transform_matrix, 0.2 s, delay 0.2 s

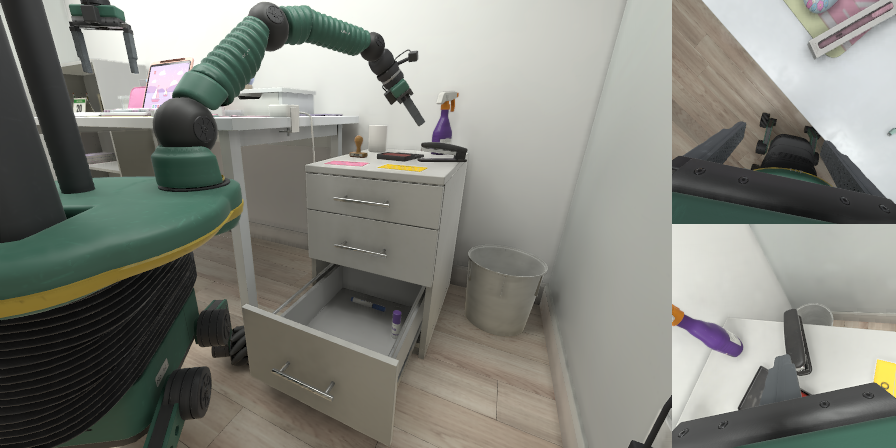R 407 -795 728, 9 -65 -76, -97 12 -22, 0. L 439 101 870, 0 0 -100, 0 -100 0, 110. Base. Camera -564 -406 747, 93 -11 -34, -12 -99 0
right matrix: -0.238 -0.967 0.092 0.407 -0.753 0.124 -0.646 -0.795 0.613 -0.223 -0.758 0.728; gripper: 0.000
left matrix: 1.000 0.000 -0.001 0.439 0.000 -1.000 0.001 0.101 -0.001 -0.001 -1.000 0.870; gripper: 0.110
base: 0.000 0.000 0.000

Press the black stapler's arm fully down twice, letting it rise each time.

right matrix: -0.309 -0.948 0.074 0.406 -0.723 0.184 -0.666 -0.813 0.618 -0.259 -0.743 0.717
left matrix: 1.000 0.000 -0.002 0.439 0.000 -1.000 0.001 0.102 -0.002 -0.001 -1.000 0.870
